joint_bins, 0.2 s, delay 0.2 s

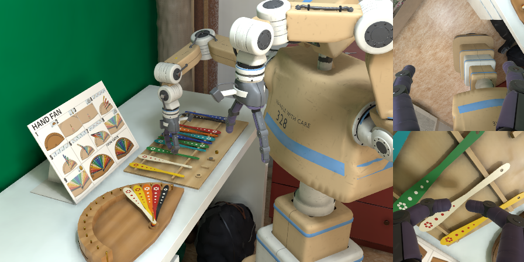R joints 101 83 -115 112 -74 -5 31, 272 -491 782, 1 0 -100, 5 100 0, 18, tips 0 -18 130, 0 17 130. L joints 165 0 -145 84 -51 77 -106, 373 167 1168, 0 0 -100, 0 -100 0, 126, tips 0 75 146, 0 -74 147. Torso joints 436. Base. Camera 887 960 1678, -39 -80 -46, -90 44 0

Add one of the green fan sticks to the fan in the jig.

124 153 132 116 130 129 142 37 128 128 128 128 128 128 128 128 128 128 128 128 128 255 128 128 128 128 128 128 128 128 128 128
